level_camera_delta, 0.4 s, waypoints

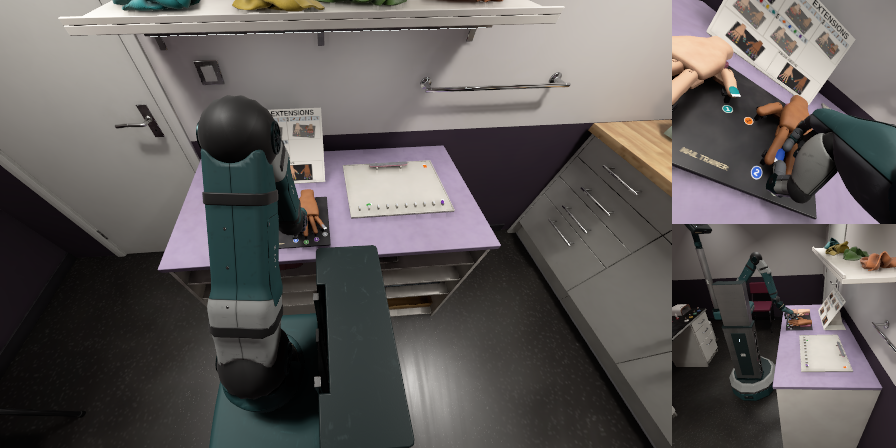R -134 726 546, -7 100 4, 13 -3 99, 9, tips 17 29 106, 18 62 108, 7 43 69. Base. Head -94 52. Camera 781, 0 78 62, 100 0 0

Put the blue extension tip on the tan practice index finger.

R498503498501503502499t500501499i500498499m500500501 B500500500
